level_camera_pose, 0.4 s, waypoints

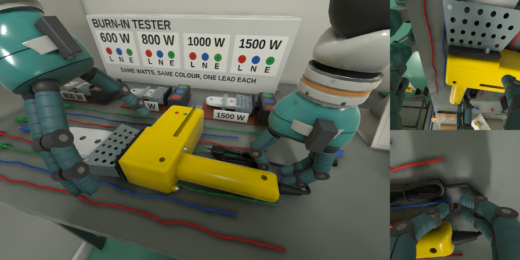R 143 223 154, -1 100 2, 94 1 -34, 13, tips 0 -16 145, 12 14 147, -12 15 146. L -108 145 158, 41 91 -9, 20 1 98, 126, tips 0 75 145, 12 -74 147, -12 -74 147. Base. Head 14 40. Camera 249, 0 64 77, 100 0 0
R536556288499600502594501466013t500500500i500500500m500500500 L473536289541591491520501598126t500500500i500500500m500500500 B500500500 E500500

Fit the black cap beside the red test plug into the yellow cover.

R536558288499600502594501466014t500499500i500501500m500501500 Lt500499501
